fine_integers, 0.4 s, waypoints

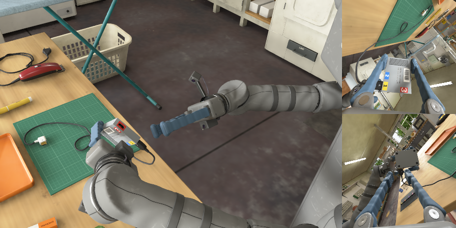R 448 -92 153, 81 59 9, 47 -55 -69, 34. L 569 -77 132, 17 -89 -41, 69 -19 70, 69. Camera 446 449 676, -2 -75 -66, -100 2 2
44762,-9163,15253,-16515,1117,-13849,3446,56915,-7742,13239,18156,8691,-3251,6865

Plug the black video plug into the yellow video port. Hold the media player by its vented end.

40374,-14919,17328,-16468,1086,-13866,3446,57379,-7899,12468,20707,7324,-221,5907
